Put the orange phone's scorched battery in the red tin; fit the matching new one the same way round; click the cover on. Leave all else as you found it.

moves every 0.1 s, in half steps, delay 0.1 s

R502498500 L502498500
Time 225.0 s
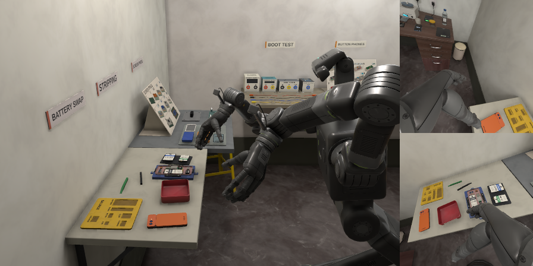C520 R507619546493567426419539543096t515488623i521606624m504606625r487607622l472604602e575625615 L516604445425563518502474597096t515512623i521394624m504394625r487393622l472396602e592534405

B504501505
B514504517
B528508533
B541512548
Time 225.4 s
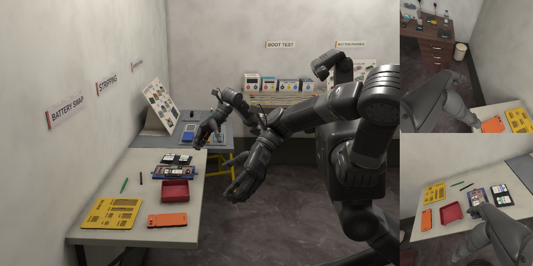C520 R503618542495567426417539541096t515488623i521606624m504606625r487607622l472604602e571625614 L516603442424563515499475597096t515512623i521394624m504394625r487393622l472396602e591534404

B549515557
B554517563
B553517563
B548516558
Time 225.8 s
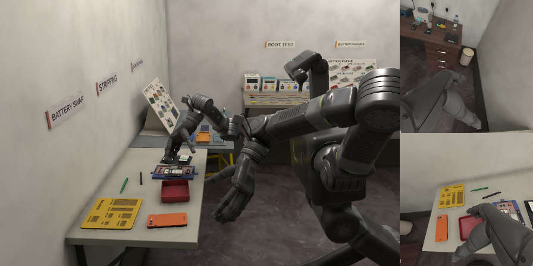C520 R475619515508567426412539526096t515488623i521606624m504606625r487607622l472604602e534625599 L504604419423564502482475595096t515512623i521394624m504394625r487393622l472396602e587534396

B539513547
B528509533
B513504516
hold
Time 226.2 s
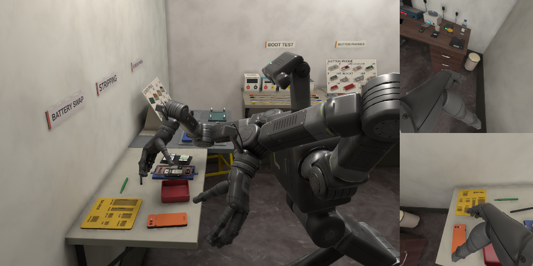C520 R459619492518567428409539515096t515488623i521606624m504606625r487607622l472604602e503625581 L500604400423564493470474592096t515512623i521394624m504394625r487393622l472396602e586534387

hold
hold
hold
hold
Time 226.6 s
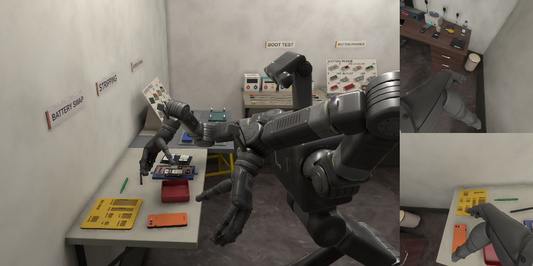C520 R461619493517567428409539515096t515488623i521606624m504606625r487607622l472604602e502625581 L502603401423563493470474592096t515512623i521394624m504394625r487393622l472396602e586534387

hold
hold
hold
hold
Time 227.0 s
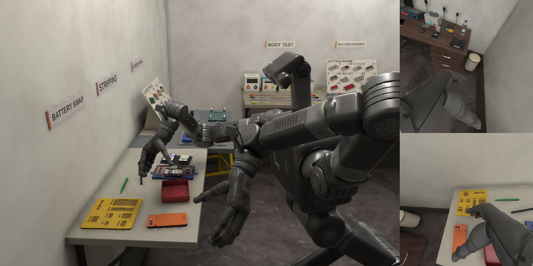C520 R460619492517567428409539515096t515488623i521606624m504606625r487607622l472604602e502625580 L501604401423563493470474592096t515512623i521394624m504394625r487393622l472396602e585534387

hold
Re500494504
R502498500e500474520
Re502454534
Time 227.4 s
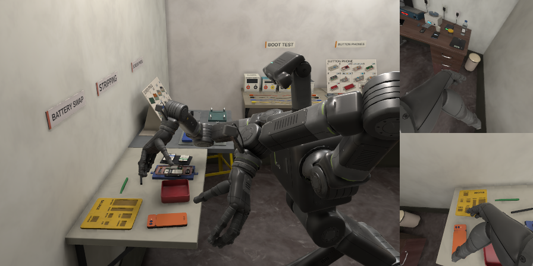C520 R460619492517567428409539515096t515488623i521606624m504606625r487607622l472604602e502625581 L501604401423563493470474592096t515512623i521394624m504394625r487393622l472396602e585534387

Re504446536
Re506446534
Re507446529
Re507446525
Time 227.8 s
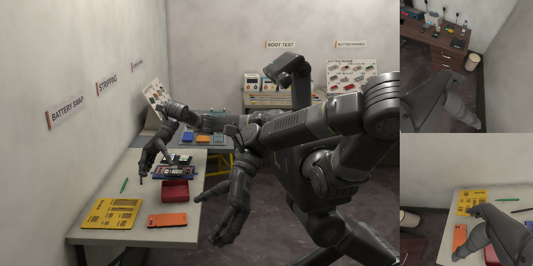C520 R460619492517567428409539515096t515488623i521606624m504606625r487607622l472604602e503614588 L501604401423563493470474592096t515512623i521394624m504394625r487393622l472396602e585534387

Re506446521
hold
hold
hold
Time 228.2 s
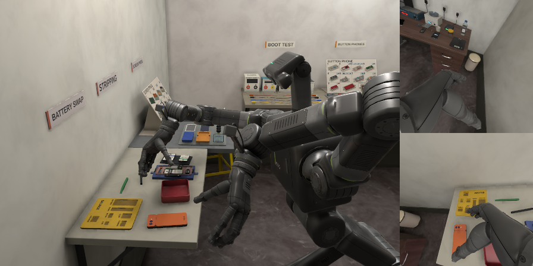C520 R460619492517567428409539515096t515488623i521606624m504606625r487607622l472604602e504605592 L501604401423563493470474592096t515512623i521394624m504394625r487393622l472396602e585534387

hold
Ri499500500m500495500r500499500
Ri497500500m500471496r500482501l500495503
Ri495500500m501446477r501452490l503467506
Ri495500500m502446460r502437461l507440489
Rm502467455r502455449l507442460
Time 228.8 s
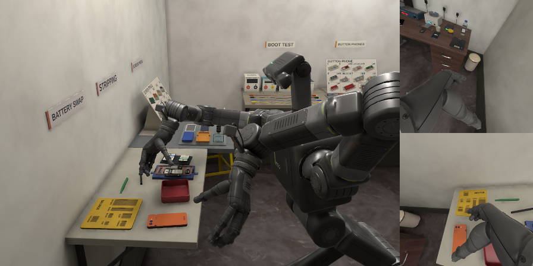C520 R460619492517567428409539515088t515488623i518605624m504577620r488586622l472595607e504605592 L501604401423563493470474592096t515512623i521394624m504394625r487393622l472396602e585534387

Rm501489470r502481459l502469454
Rr501497482l501494468
Rr500499496l501500491
Rr500500495l501500496
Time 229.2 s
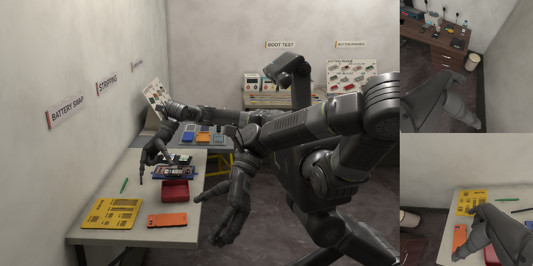C520 R460619492517567428409539515072t515488623i515605624m506544575r490540571l478539564e504605592 L501604401423563493470474592096t515512623i521394624m504394625r487393622l472396602e585534387

hold
Rl500500498
Rl500500499 Li499500500m500504500
Li498500500m500524497r500516501l500505502
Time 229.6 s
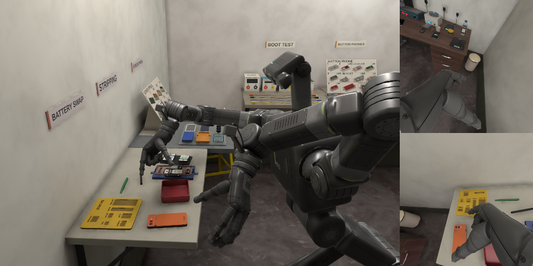C520 R460619492517567428409539515072t515488623i515605624m506544575r490540566l479539560e504605592 L501604401423563493470474592096t515512623i521394624m504394625r487393622l472396602e585534387

Li496500500m501551480r500544493l502529507
Li495500500m502556456r502563465l506558492
Lm502536456r503549448l507559464
Lm501513472r502521456l505535455
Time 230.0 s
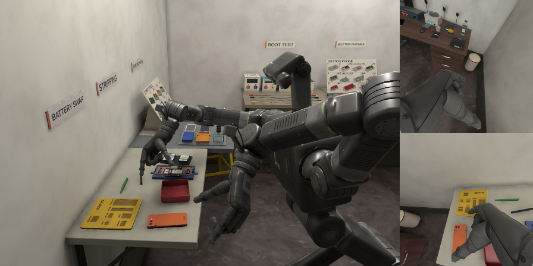C520 R460619492517567428409539515072t515488623i515605624m506544575r490540566l479539559e504605592 L501604401423563493470474592074t515512623i517395624m505451595r488450603l475441605e585534387

Lm501503491r501504479l501508465
Lm500501495r500500496l500500488
Lr500500498l500500495
Lr500500496l501500497
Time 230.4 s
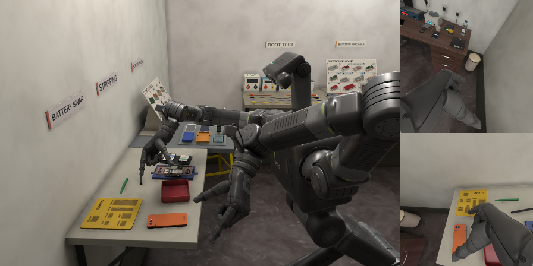C520 R460619492517567428409539515072t515488623i515605624m506544575r490540566l479539559e504605592 L501604401423563493470474592071t515512623i515396624m506457576r490460570l479461562e585534387

Rt500501500i500495501 Lt500499500i500501500
R504494498496500500500t500506502i500488502 L504500500504498500500t500494501i500507501
R505488493492498499500t500511501i500483497 L508504499508496499500t500491501i500508501e500516480
R511478487486496498500t500514501i500486494 L512512501516496496500t500491501i500502500e500532460
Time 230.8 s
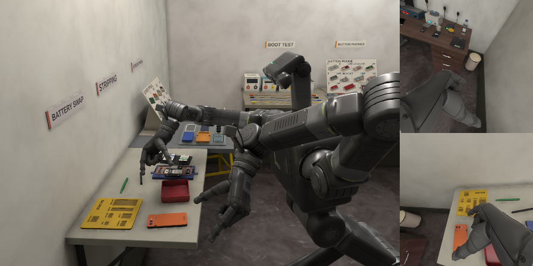C520 R460619492517566427409540514064t515491624i515597625m506544575r490540566l479539559e504605592 L501604401423564493469473591064t515509624i515404626m506457575r490460567l479461559e585534387

R514470478481496496500t500512498i500488487 L512518503524494495500t500493500i500497498e500544448
R519460470473494493500t500509493i501489485 L515522504532492495500e506550449
R520452464465492492500t500510487i501489489e500510498 L515526510540492494500e513552452
R524438459457492489500t500511484i501490495 L516528518549492493500
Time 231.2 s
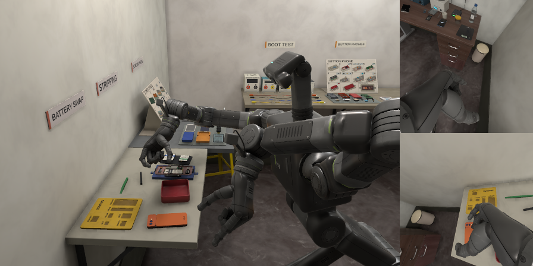C520 R463612486523552418410544503039t516507621i516578610m506544575r490540566l479539559e504606592 L504609402426567502464458583053t515500624i515407627m506457575r490460566l479461559e586543377

R529428457450490483500t501511488i501490499 L515528525558492494500t500498500i500493498
R533422452445490478500t501512494i501495500 L509526531566494495500t500487501i500504501m500500498r500500498l500500499
R535414452441490472500t501510498i500495500 L504522538572494498500t500500501i500494498m500500499r500500499l500500501
R535408456440488466500t500506500i500499500 L497512545575496502500t500503500i500496498l500500501
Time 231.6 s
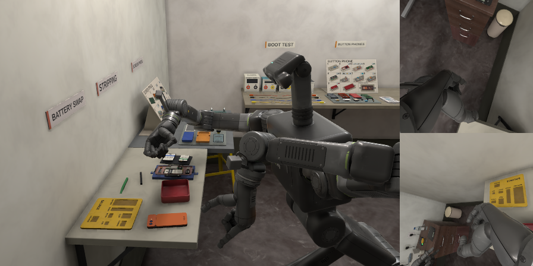C520 R469595476533515407417553479020t517521607i517569608m506544575r490540566l479539559e504611590 L506615408428564528457428555046t515494625i516408628m506457574r490460566l479461559e590557366

R532406462440488462500t500503498i501493497m500500498r500500498l500500499 L489502549575496506500m500500501r500500501l500500501
R527408471441488456500t500497500i500498500m501500500r500501500l501500500 L479488551578496510500
R524412481444488450500t501502500r500500501 L473478545576496514500
R517414490446488444500t501503500m500500501r500500501l500500501 L466468538574492518500
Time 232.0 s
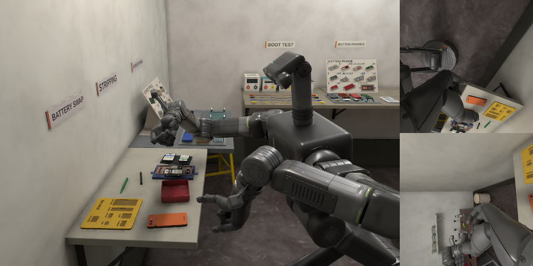C520 R475574468538465414437558449015t517524606i518564607m506543574r490540565l479539559e501619583 L503614419425537554460409507053t515500624i516407627m506457574r490460566l479461560e593579357

R510420499447486441500t500508498i501493497m500500499r500500499l500500499 L459460527573488522500t500490501i500501500m500500499r500500499l500500499
R497430508451488439500t500500499i500501500r500500499l500500499 L455456511571482522500t500474499i500517501m500500497r500500497l500500498
R486440518455488435500t500500501i500501500m499500500r499500500l501500500 L449454495569476523500t502460495i502533499l501500497
R473452527457490434500t500499501m500500501r500500501l500500501 L447458480567470521500t500509500i500485497m500500499r500500499l501500500
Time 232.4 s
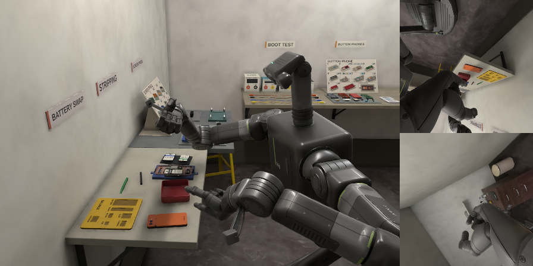C520 R475556469519424438468555423009t517529605i518563607m507543573r490540565l479539559e500626575 L493604423416495554475415454031t515484625i516419629m506457572r490460564l478461558e595598354

R462464534459494436500 L444464468564466519500t499522500i499477496m500500503r500500502l500500502
R452480537463500440500 L443476458560462514500t499523502i498479497m500500503r500500502l500500502e502528502
R444492542467504441500 L445484454555460510500t499486499i499521497
R446500542474508448500 L454496463545464505500t500485499i500519499
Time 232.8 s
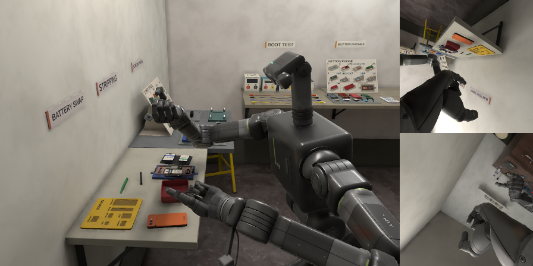C520 R464549477481409463493539408011t517528606i518565607m507543574r490540566l479539560e501625577 L480597414408467522501443418047t515495625i515409626m506457574r490460566l479461559e595608355

R454506535482508460500 L467502477532474500500t500493499i500507499
R461510528489508469500 L478506486524480495500t500509499i500490499
R464514524491508471500 L481508490521484494500t500516500i500484500
R467512526489508473500 L481508492520484496500t500515500i500485500
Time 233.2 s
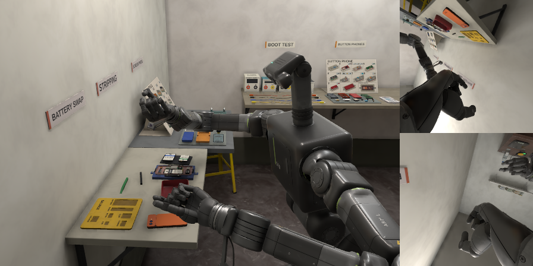C520 R453552484454414476497528404011t517528606i518565607m507543574r490540566l479539560e502611587 L473598408406466496517464408034t515487624i515419625m506457574r490460566l479461559e593608355

R468516524491508471500 L484512498517486494500t500510500i500491500
R468522522491508469500 L486518504517488490500t500505500
R470522521491508469500 L489520507517488488500
R468528520492508467500 L489524511517488486500e472516503
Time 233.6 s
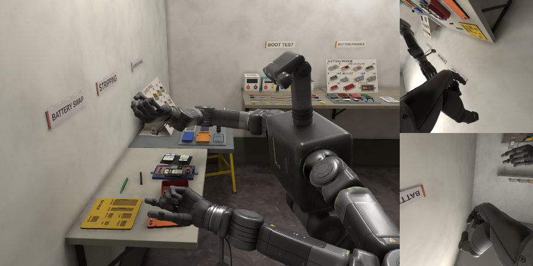C520 R445557489435425486497521402011t517528606i518565607m507543574r490540566l479539560e503605590 L469601407406472482525476406052t515499624i515407625m506457574r490460566l479461559e589606354

R460544522489512455500 L487534526520488480500
R454564525486514441500 L489550547523490469500
R458578523483514433500 L496556571522496463500
R468582518482512430500 L503560586518500462500
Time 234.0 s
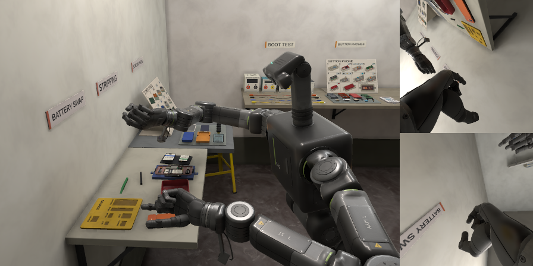C520 R435569494412452498495514401011t517528606i518565607m507543574r490540566l479539560e504600591 L466611413404493472529485405053t515500624i515407625m506457574r490460566l479461559e581610355

R483588508480508426500 L509560598516504460500
R496590500480506424500 L513558601516508460500
R508592495480504424500 L513558601516508460500
R515592488482500424500e495484489 L511558601516508460500
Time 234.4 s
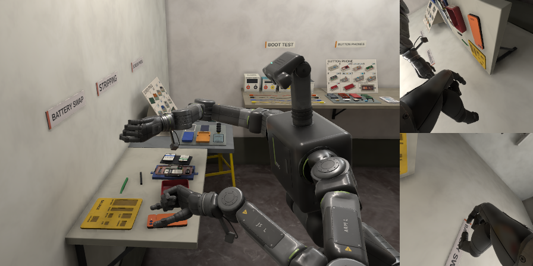C520 R431590495400504507493502400011t517528606i518565607m507543574r490540566l479539560e503597590 L468625434406523476522489403053t515500624i515407625m506457574r490460566l479461559e566615359

R522594481483498421500e495482489 L511560603516508460500
R530592477487494421500 L511560599516508460500
R537592472489490421500 L510554591514506464500
R540590465490486423500 L509550584512506466500
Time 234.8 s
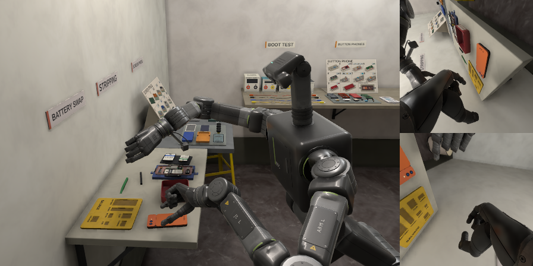C520 R437612491418557502494495400011t517528606i518565607m507543574r490540566l479539560e502594588 L471639455416552485514494401053t515500624i515407625m506457574r490460566l479461559e548621368

R542590459492484422500 L508544572511506471500
R543592455492482422500 L505538564511506475500e458512539
R541586455492482426500 L503530550508504481500
R540578459491482433500 L504522540506502485500
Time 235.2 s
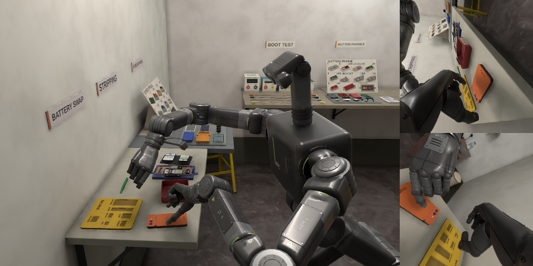C520 R447634482462592490501489401011t517528606i518565607m507543574r490540566l479539560e498598581 L472649470428569493509499400053t515500624i515407625m506457574r490460566l479461559e537625378

R536568464491484441500 L505514528505502489500
R531560468495486450500 L504508518503502492500
R525550473496488460500 L503504510
R520540480497492468500 L502500504
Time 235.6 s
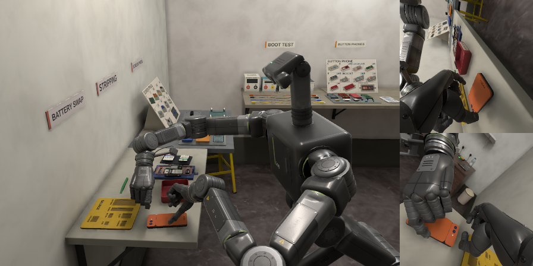C520 R455648474503598482507482402011t517528606i518565607m507543574r490540566l479539560e494610570 L473653476433574496508501400053t515500624i515407625m506457574r490460566l479461559e533627382

R513528487498496478500
R509516491498496486500
R506506495499498492500
R504502500
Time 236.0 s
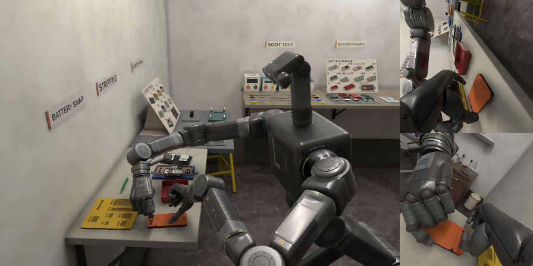C520 R457654471518596481508479402011t517528606i518565607m507543574r490540566l479539560e494616563 L473653476433574496508501400053t515500624i515407625m506457574r490460566l479461559e533627382

hold
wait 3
R502496502
L502496502
R502496502
